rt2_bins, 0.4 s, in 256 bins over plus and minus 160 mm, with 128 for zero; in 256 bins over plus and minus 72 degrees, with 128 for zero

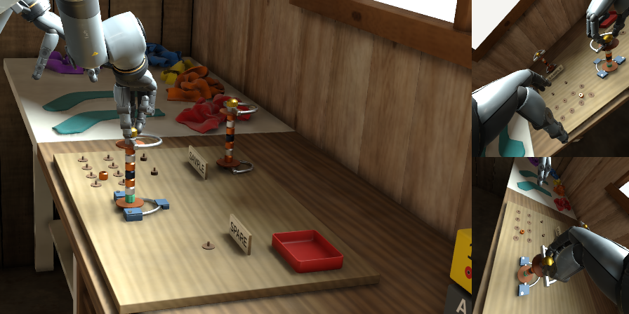R 516 51 191, 0 -1 -100, 56 83 0, 18, tips 16 30 123, 25 65 125, 6 63 125, -13 42 57. L 441 302 240, -1 0 -100, -99 16 1, 96, tips 17 13 122, 29 -106 123, 6 -107 125, -18 -107 121. Base. Camera 116 -1359 630, 39 87 -32, 92 -39 7

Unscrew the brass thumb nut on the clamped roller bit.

0 130 127 128 128 127 181 247 127 126 128 129 129 128 128 128 128 128 129 127 128 128 128 128 128 128 0 128 128 128 128 128 128 128 128 128 128 128 128 128 128 128
